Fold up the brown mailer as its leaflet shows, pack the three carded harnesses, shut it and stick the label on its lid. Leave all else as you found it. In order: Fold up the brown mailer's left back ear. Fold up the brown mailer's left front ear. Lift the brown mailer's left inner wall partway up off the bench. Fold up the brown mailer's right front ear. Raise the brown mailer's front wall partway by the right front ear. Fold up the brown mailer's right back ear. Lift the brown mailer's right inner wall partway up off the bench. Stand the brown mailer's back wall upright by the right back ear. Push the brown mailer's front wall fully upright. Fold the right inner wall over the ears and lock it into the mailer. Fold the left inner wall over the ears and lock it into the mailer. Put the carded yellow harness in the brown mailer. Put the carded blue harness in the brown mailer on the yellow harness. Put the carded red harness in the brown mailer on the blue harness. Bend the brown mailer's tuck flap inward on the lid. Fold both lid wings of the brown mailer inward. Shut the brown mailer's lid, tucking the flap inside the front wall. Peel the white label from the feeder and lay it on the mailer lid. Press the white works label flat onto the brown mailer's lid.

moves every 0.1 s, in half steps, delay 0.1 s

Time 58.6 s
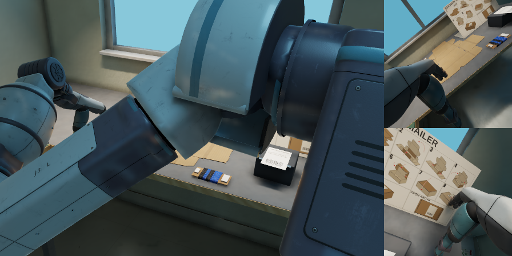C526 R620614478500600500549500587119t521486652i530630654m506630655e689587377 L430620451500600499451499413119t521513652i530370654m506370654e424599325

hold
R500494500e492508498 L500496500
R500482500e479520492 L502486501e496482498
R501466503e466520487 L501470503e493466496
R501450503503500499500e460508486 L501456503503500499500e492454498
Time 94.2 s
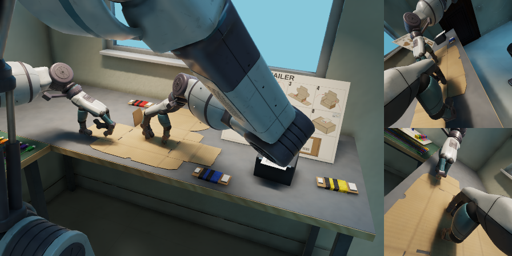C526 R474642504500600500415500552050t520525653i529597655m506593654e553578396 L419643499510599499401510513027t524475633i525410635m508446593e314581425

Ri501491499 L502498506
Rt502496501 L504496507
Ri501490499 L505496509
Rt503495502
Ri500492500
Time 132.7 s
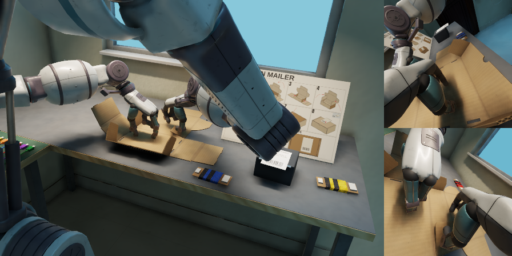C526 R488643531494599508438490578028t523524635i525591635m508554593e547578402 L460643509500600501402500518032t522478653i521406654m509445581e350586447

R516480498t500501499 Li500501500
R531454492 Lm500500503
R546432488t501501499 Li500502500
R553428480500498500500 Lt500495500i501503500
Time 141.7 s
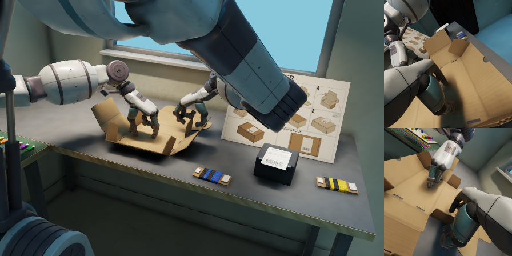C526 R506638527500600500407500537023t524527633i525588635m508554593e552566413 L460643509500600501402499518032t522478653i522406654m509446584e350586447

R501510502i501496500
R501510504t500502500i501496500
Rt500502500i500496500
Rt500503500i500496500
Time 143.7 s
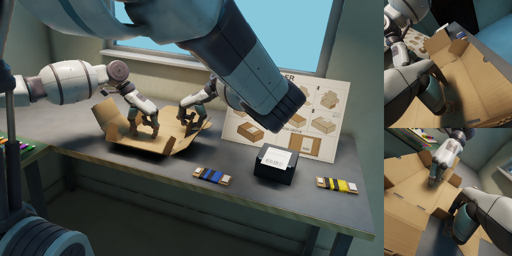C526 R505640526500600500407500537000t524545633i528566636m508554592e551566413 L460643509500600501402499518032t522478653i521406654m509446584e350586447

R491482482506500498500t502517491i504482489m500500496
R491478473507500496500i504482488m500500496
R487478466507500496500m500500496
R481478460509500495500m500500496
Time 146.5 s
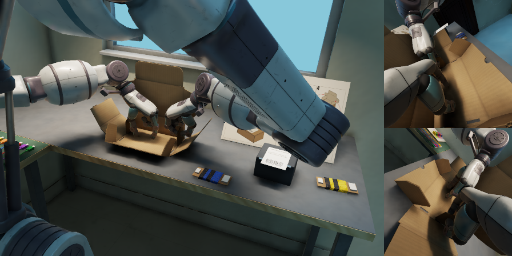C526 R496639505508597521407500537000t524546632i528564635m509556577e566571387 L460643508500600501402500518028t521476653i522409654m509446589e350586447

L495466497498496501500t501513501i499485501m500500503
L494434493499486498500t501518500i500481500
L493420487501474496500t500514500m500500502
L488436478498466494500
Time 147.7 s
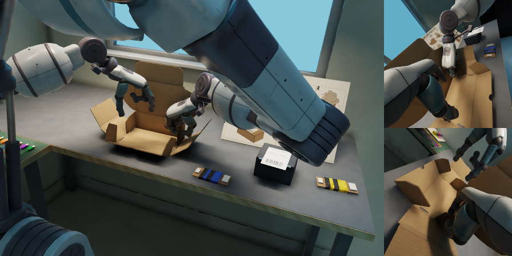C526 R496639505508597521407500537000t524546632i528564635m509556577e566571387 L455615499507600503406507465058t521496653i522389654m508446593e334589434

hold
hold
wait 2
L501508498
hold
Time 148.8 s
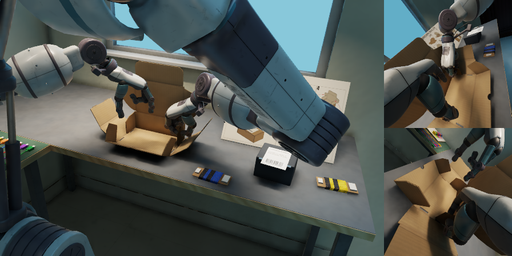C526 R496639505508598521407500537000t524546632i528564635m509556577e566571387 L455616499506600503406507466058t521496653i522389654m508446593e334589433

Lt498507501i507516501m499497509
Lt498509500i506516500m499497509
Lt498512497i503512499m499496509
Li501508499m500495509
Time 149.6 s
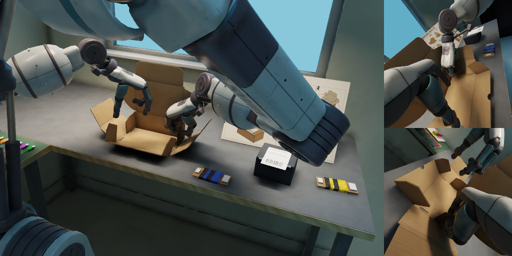C526 R496639505508598521407500537000t524546632i528564635m509556577e566571387 L455616499506600503406507466068t518513652i530412654m508438613e334589433

Lm499492508
Lm500491508
Lm500491508
Lm500490507
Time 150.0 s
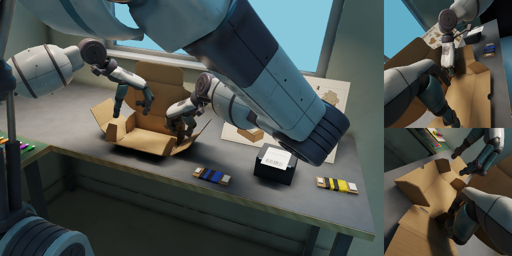C526 R496639505508598521407500537000t524546632i528564635m509556577e566571387 L455616499506600502406507466073t518513652i530412654m507428624e334589433

Lm500490507
Lm500489506
L501498504m500489506
Lm500488505
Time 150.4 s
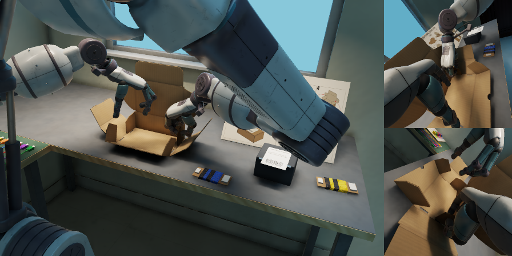C526 R496639505508598521407500537000t524546632i528564635m509556577e566571387 L455616499506600502406507466080t518513652i530412654m507414633e334589433

Lm500488505
Lm500488504
Lm500491504
Lm500494503
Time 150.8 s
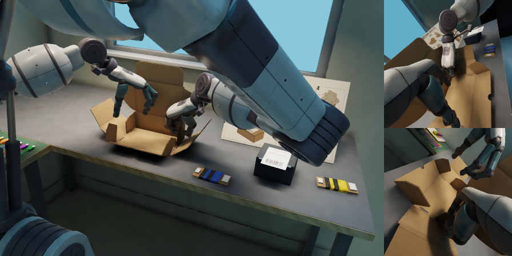C526 R496639505508598521407500537000t524546632i528564635m509556577e566571387 L455615499506600502406507466088t518513652i530412654m506399639e334589433

L500502500502496499500m500496503
L496504493505484495500m500496503
L492504484508474492500m500496503
L486506477511468489500m500496503
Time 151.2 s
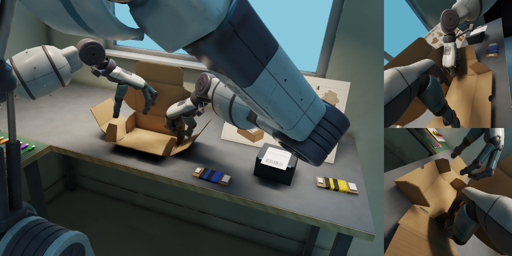C526 R496639505508598521407500537000t524546632i528564635m509556577e566571387 L455616498508600505409510460091t518513652i530412654m506393644e333590431

L486504479513466488500m500496503
L486508479511464489500m500496503
L488506478512464491500m500496503
L488506478512464491500m500496503
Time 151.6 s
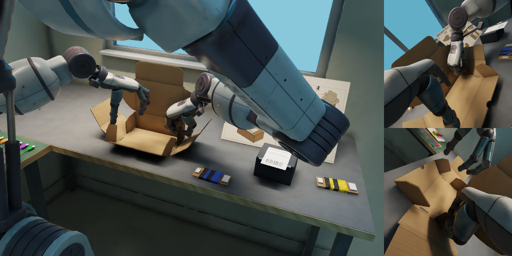C526 R496639505508598521407500537000t524546632i528564635m509556577e566571387 L452616494514598515422520441093t518513652i530412654m506388648e331596414

L490506478514466490500m500495502
L488506478514466490500m500495502
L488506478512464491500m500495502
L488506478512464491500m500495502
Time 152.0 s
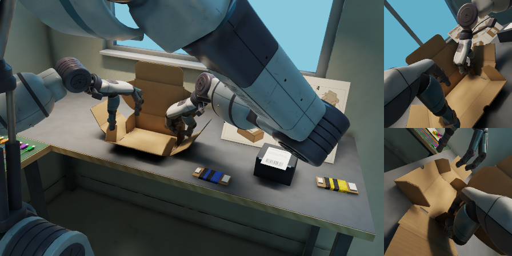C526 R496639505508598521407500537000t524546632i528564635m509556577e566571387 L449616490516595527440531426096t518513652i530412654m506382651e336604393

L490510480512464491500m500495502
L489514480514464490500m500495502
L489522480512466491500m500495501e566508381
L491538482512468491500m500495501e547498403
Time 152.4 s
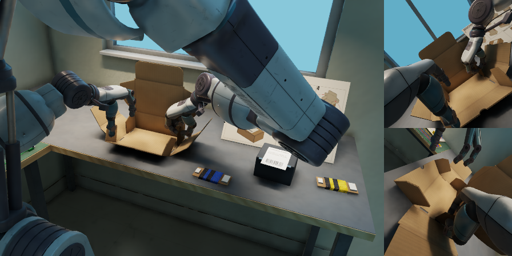C526 R496639505508598521407500537000t524546632i528564635m509556577e566571387 L447618486515591538462541417100t518513652i530412654m506375653e349609368

L495556489509474494500m500496501e526496433
L499574496505484497500e494494477
L502572508e472496518
L509544525e480502541
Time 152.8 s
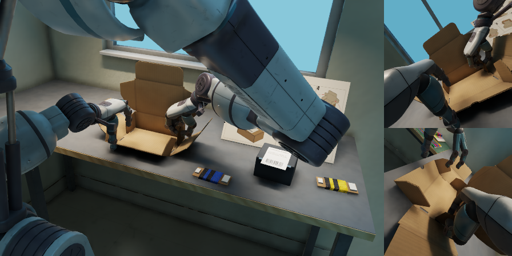C526 R496639505508598521407500537000t524546632i528564635m509556577e566571387 L445629484513588545477547415102t518513652i530412654m506370654e354608355

L512512538
L517490539
L514482536
L514478536494500502500
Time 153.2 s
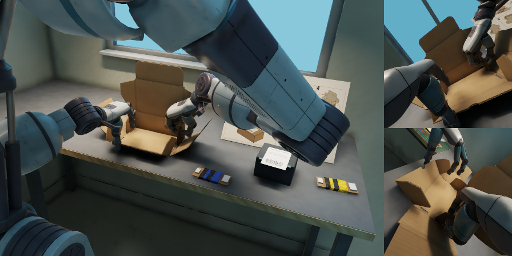C526 R496639505508598521407500537000t524546632i528564635m509556577e566571387 L448631490512588545477547415103t517515651i530412654m506370654e352609363

L513478542488498503500t500497501
L512482546486492504500t501493502e530510567
L508488547486484504500t502491502e533508568
L507494548486478504500t502492502e534506572
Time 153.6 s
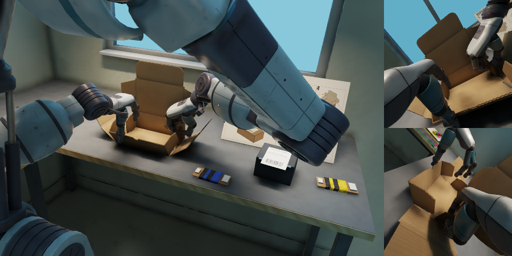C526 R496639505508598521407500537000t524546632i528564635m509556577e566571387 L449627498509592539479540411103t516514651i530412654m506370654e356611374

L504498545486476504500t502496501e531504570
L498500530490474503500t502496502e525502555
L493500514495472503500t503496502e519500540
L489500505497470505500t503496501e516500535
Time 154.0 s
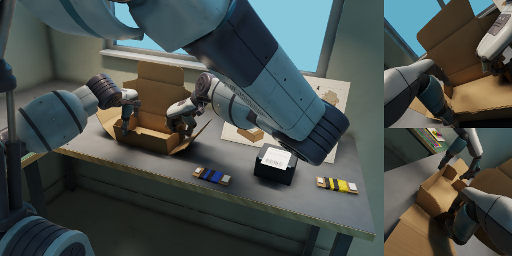C526 R496639505508598521407500537000t524546632i528564635m509556577e566571387 L449626504502594533493533406100t516511652i530412654m506370654e361611387

L489498507497470505500t503497500e516498537
L489502507495470505500t504497501e517498541
L491500506497472505500t503496502e515496540
L495502503t503496502e511498526
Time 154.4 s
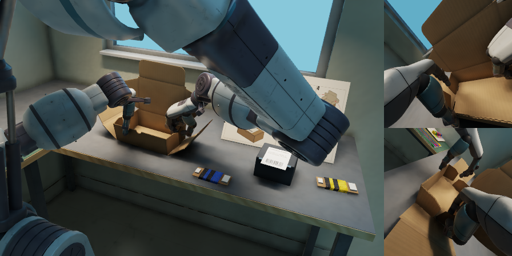C526 R496639505508598521407500538000t524546632i528564635m509556577e566571387 L446626505492595530511531406098t517510652i530412654m506370654e364611394

Le507500511
L502502501498498501500t503500499
L502500501t503503499
Lt503502499
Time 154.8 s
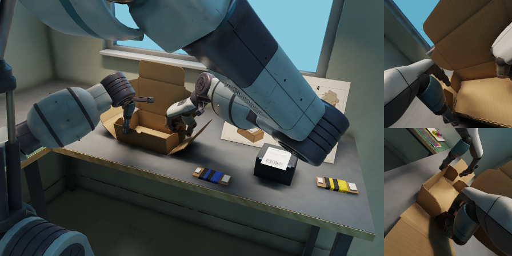C526 R496639505508598521407500538000t524546632i528564635m509556577e566571387 L445626505490595530515531406097t518508653i530412654m506370654e365611397

Lt504496502
Lt503496502
Lt503496502
Lt503497501
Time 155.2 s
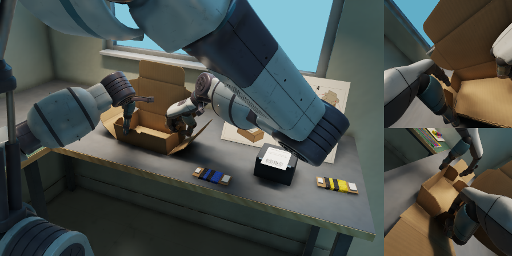C526 R496639505508598521407500538000t524546632i528564635m509556577e566571387 L445626505490595530515531406098t519509653i530412654m506370654e365611397

L504502507500502500500t503501499
L509506527498516501500t502505498
L513512540492524500500t503501499
L510526537478518502500t504496502e493488552
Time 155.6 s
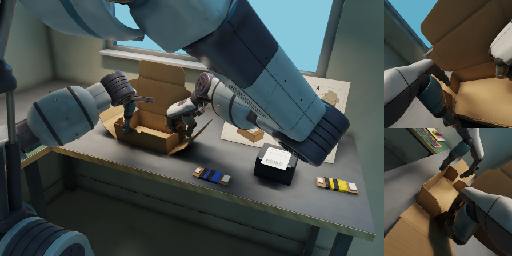C526 R496639505508598521407500538000t524546632i528564635m509556577e566571387 L446626508491595529509530405102t519514651i530412654m506370654e364611398

L506542521466508505500t503496502
L502552514462504506500t502496502
L500560508464504505500
L498556507469502502500t501496501
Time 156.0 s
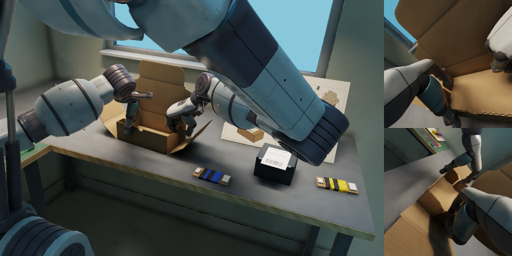C526 R496639505508598521407500538000t524546633i528564635m509556577e566571387 L447634510490599508501509400103t520514652i530412654m506370654e365609408

L497546505475500500500t501495501
L499532502t502496501
hold
L501512504m499499500
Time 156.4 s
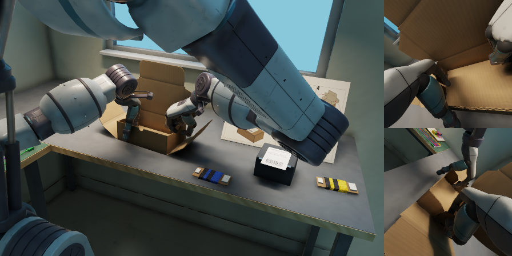C526 R496639505508598520407500538000t524546633i528564635m509556577e565571387 L447640510490599495500495400104t519515651i530412654m506370654e368608411

hold
Lt501496502
Li500497500m499500500
Lt501496501i500484501m500517501
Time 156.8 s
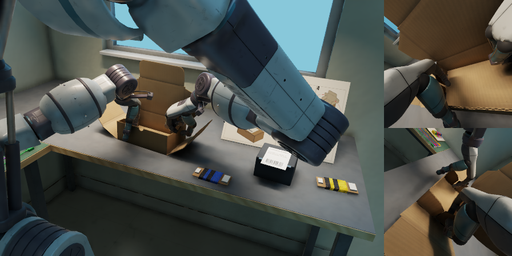C526 R496639505508598520407500538000t524546633i528564635m509556577e566571387 L447640510490599495500495400107t518518650i530412654m505369654e368608411

Lt502495501i500484501
Li500484500m500517501
Lt501496502i500486500m500516499
Lt500496502i500488499m501516499
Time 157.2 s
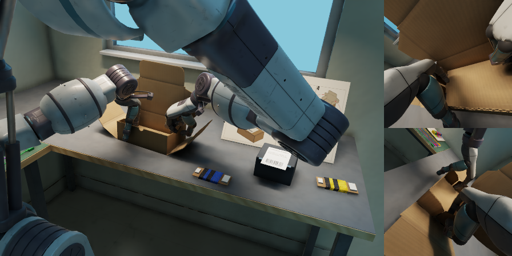C526 R496639505508598520407500538000t524546633i528564635m509556577e566571387 L447640510490599495500495400106t518515650i530393655m505385656e368608411

L501510502t500496502i500491500m501516498
Lt500496501i500493499m502516498
Li500494500m503514498
Li499491499
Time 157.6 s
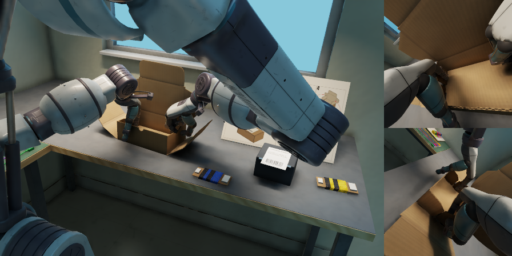C526 R496639505508598520407500538000t524546633i528564635m509556577e566571387 L447640510490599495500495400110t517519649i531384655m505395655e368608411

hold
hold
hold
R501514496t502513494i502488493 L499516502496498501500
R501508496t501504498i501496498 L499524504494498502500
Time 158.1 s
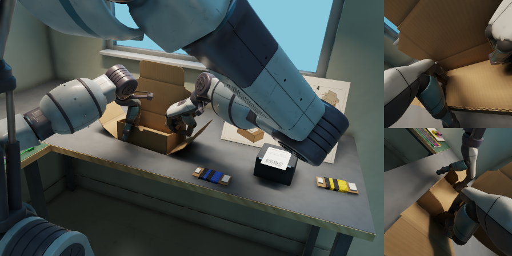C526 R496639505508598520407500538000t524546633i528564635m509556577e566571387 L447640510490599495500495400107t517517650i532383656m506396655e368608411

R501500496t500499500i499500500m500500501 L499532504492498502500t501493503i497495498
R501494498i499500500m500501500 L499536502490498503500t501495502i495493497
R500492500t500498500i500500499m500500499 L497536503t501496502i493493497
R501488502t500498500i501500499 Lt502495501i492492496
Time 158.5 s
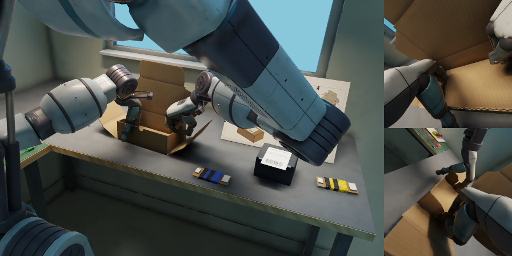C526 R496637504508598520407500537000t524545633i527567637m509557578e566571387 L447641510491599492499492400113t514522648i532380655m506398654e369608412

R505468503498504501500t500496500i500502498 Lt503496501
R509446504498510501500t500493500i499508498m500499505 L497532503495494503500t503493503i492491497
R513430503499512502500t500490502i498514498m500499507
R515428496497512505500t500489502i498516499m500499507
